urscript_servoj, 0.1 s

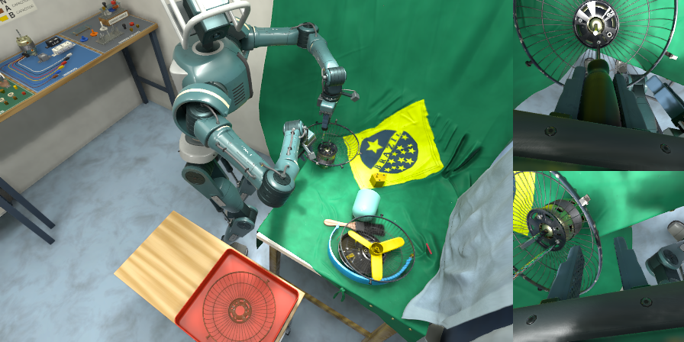R joints 77 41 -102 125 52 -61 -45, 383 -61 895, 28 30 -91, -62 -67 -41, 35. L joints 84 22 -87 95 -95 91 57, 449 44 980, -1 -1 -100, -28 -96 1, 29. Torso joints 434. Base. Camera 328 -888 1820, -11 61 -78, 99 14 -4
servoj([1.3360, 0.7078, -1.7757, 2.1735, 0.9130, -1.0712, -0.7776]) # right
rq_move(175) # right
servoj([1.4731, 0.3831, -1.5146, 1.6637, -1.6523, 1.5934, 0.9922]) # left
rq_move(187) # left
set_torso([0.434])
set_base([0.000, 0.000, 0.0000])

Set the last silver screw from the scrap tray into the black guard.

servoj([1.4615, 0.3847, -1.4978, 1.6683, -1.6650, 1.6041, 1.5080]) # left
rq_move(255) # left
set_base([0.000, 0.000, -0.0003])
